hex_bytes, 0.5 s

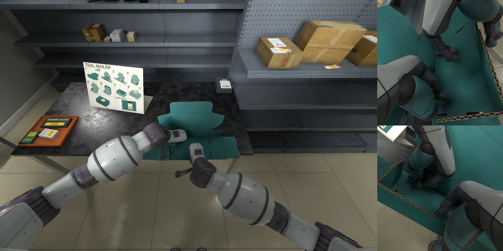R 33 734 363, 0 97 23, -1 -23 97, 63, tips 21 17 153, 30 99 155, 5 100 155. L -72 721 451, -18 94 30, -89 -3 -46, 0, tips 20 -47 153, 30 -66 154, 6 -65 154. Base. Head 0 52. Camera 1475, 0 78 62, 100 0 0

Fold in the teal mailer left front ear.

80080080080080080074480080080080080080080B7ED7F680B7E67F65F68148BFFFF800800800800800800800800800800800800800800
